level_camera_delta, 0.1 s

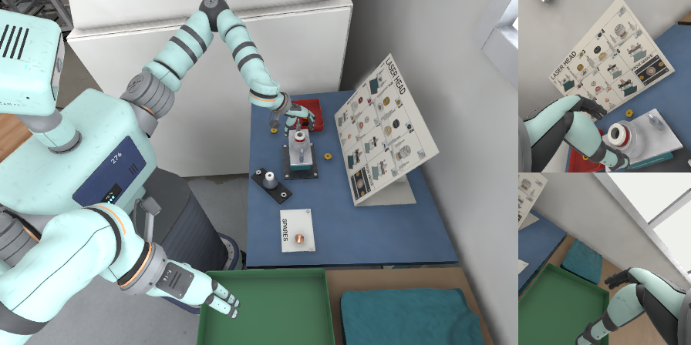R -135 449 83, 0 100 0, 91 0 -41, 81, tips 13 -10 103, 18 89 104, 3 90 105. L 58 629 594, 0 100 0, -96 0 -30, 69, tips 12 2 104, 18 -80 106, 3 -80 106. Base. Camera 801, -9 82 57, 99 11 0

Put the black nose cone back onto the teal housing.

R500500500 L477491478501487500501t500501500i500500500m500500500 B500500500
